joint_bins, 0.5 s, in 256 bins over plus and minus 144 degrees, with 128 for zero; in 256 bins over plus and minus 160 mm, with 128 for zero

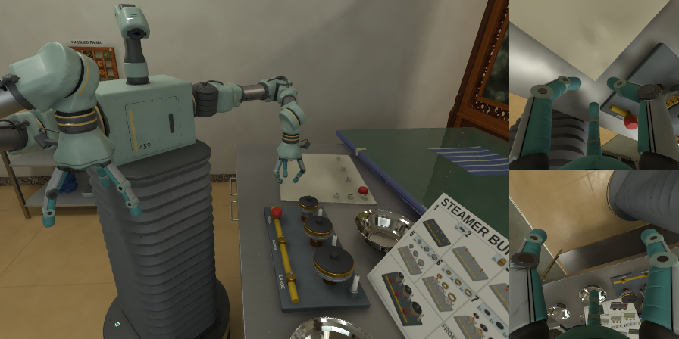R joints 107 56 -75 122 -119 140 108, 367 -264 317, 0 0 -100, 0 100 0, 142, tips 0 -82 147, 71 41 147, -71 41 147. L joints 79 90 -89 134 -128 100 37, 292 407 97, 0 0 -100, 93 38 0, 46, tips 0 31 147, 26 -15 147, -27 -16 146. Torso joints 352. Base. Camera 919 -395 641, -63 63 -45, 70 72 2

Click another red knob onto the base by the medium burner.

128 128 128 128 128 128 128 255 128 128 128 128 128 128 128 128 128 128 146 123 121 133 120 107 82 128 128 128 128 128 128 128 128 128 128 128 128 128
